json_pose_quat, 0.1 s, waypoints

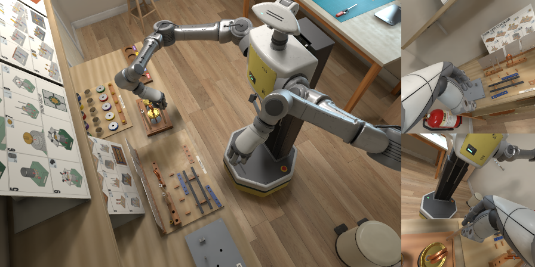R 599 -157 1034, 0 0 -100, -82 58 0, 5, tips 17 39 134, 26 60 135, 7 61 135, -11 44 71. L 426 362 1254, 0 0 -100, -96 -26 0, 35, tips 14 -25 134, 26 -77 136, 7 -77 135, -11 -43 71. Base. Camera 657 691 2061, -15 -50 -85, -91 41 -8
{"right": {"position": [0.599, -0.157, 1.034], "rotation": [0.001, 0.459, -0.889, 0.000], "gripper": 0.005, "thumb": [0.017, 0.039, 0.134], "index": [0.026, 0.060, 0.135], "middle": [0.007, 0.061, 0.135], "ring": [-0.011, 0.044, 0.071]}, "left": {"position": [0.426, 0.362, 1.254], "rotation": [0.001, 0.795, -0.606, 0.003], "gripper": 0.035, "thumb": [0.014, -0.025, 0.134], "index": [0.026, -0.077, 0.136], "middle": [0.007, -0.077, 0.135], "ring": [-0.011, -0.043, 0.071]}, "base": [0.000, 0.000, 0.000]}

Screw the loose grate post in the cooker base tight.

{"right": {"rotation": [0.000, 0.123, -0.992, 0.003], "gripper": 0.000, "thumb": [0.018, 0.060, 0.127], "index": [0.024, 0.051, 0.132], "middle": [0.006, 0.051, 0.131], "ring": [-0.011, 0.044, 0.065]}, "left": {"position": [0.426, 0.362, 1.255], "index": [0.026, -0.076, 0.136]}, "base": [0.001, 0.000, 0.000]}
